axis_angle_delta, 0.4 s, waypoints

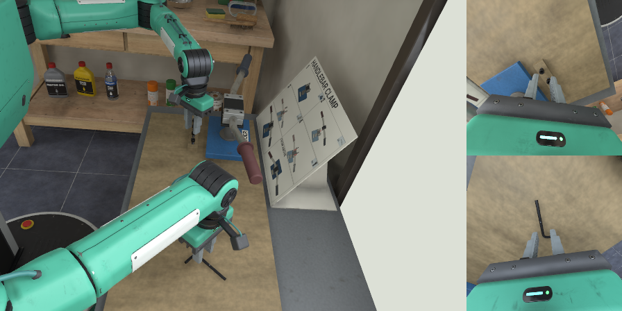R 622 -277 56, -1 -1 -100, -66 -75 1, 25. L 577 129 87, 1 1 -100, -74 67 0, 25. Base. Camera 588 -690 699, 11 75 -65, 99 -4 13

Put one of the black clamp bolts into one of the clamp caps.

right position: 0.0 0.0 0.0
left position: 0.4 -0.6 -3.6; rotation: -0.83 0.55 -0.01 0.7
base: 0.0 0.0 0.0
